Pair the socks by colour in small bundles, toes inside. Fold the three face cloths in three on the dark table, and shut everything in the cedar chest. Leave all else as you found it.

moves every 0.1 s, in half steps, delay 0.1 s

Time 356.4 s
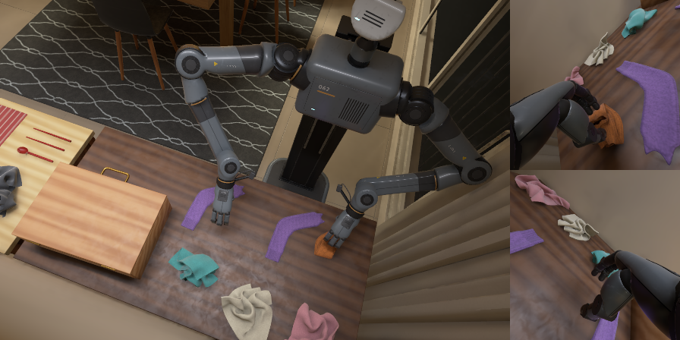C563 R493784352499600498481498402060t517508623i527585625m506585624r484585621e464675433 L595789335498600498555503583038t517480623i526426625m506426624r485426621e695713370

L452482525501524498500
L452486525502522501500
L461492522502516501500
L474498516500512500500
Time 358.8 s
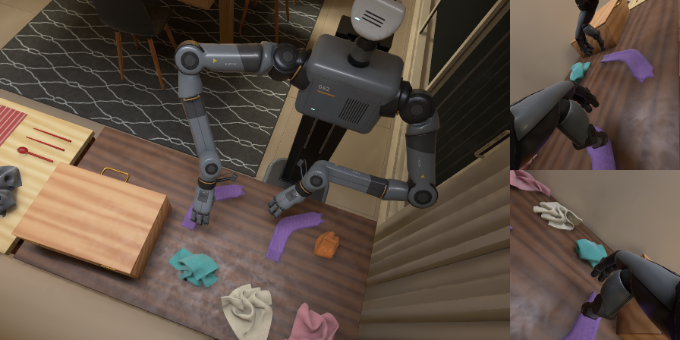C563 R474786352499600498472498404054t517512623i527582625m506583624r484582621e463676438 L543786362498600499589502545051t516487623i527419625m506419624r484419621e654732355

R469508499500506500500 L432504541500514500500
R468508498500506500500 L433504539500512500500
R468508498500506500500 L431506538500512500500e430506503
R469510499500508500500 L427508540499514502500e428504507
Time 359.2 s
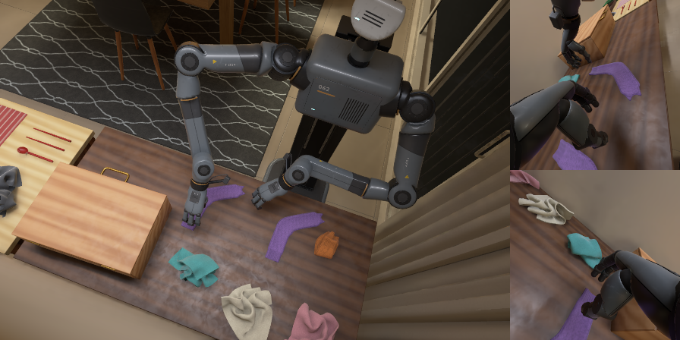C563 R467788352500600498468498405054t517512623i527582625m506583624r484582621e463677438 L527788371499600499593501536051t516487623i527419625m506419624r484419621e638735356

R468514498499508502500 L425512543501514503500e425506515
R466518496499508502500 L427518545501512503500e428506521
R468524498500508500500 L428522543499512502500
R473528497500508500500 L435530538499510502500
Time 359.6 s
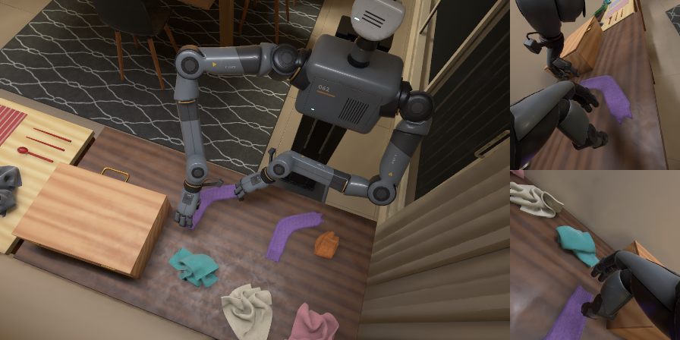C563 R460791351499600498462498407054t517512623i527582625m506583624r484582621e463679437 L513791379498600499596502528051t516487623i527419625m506419624r484419621e625735358

R478534497 L444536532501508503500
R483542496500502500500e503534485 L461542522501506503500
R491546496e504538483 L475544512499506502500
R495540497e504538491 L488540504
